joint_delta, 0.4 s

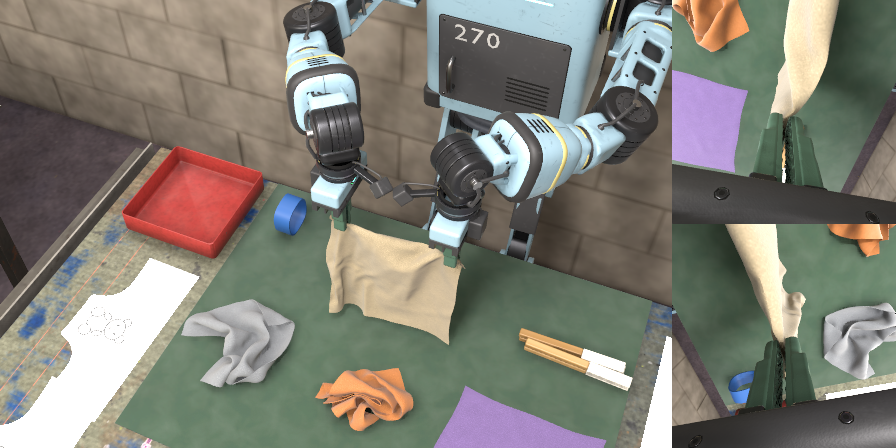R joints 100 9 -77 49 83 -101 -51, 593 -104 1113, -1 1 -100, 100 0 -1, 5. L joints 97 7 -70 50 75 -104 -48, 588 90 1112, 0 1 -100, -100 -2 0, 5. Torso joints 513. Base. Camera 1405 322 2158, -58 -31 -75, -44 90 -3

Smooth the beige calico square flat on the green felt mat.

R500501500503499501501499 L500501500503500500501499 B500500500
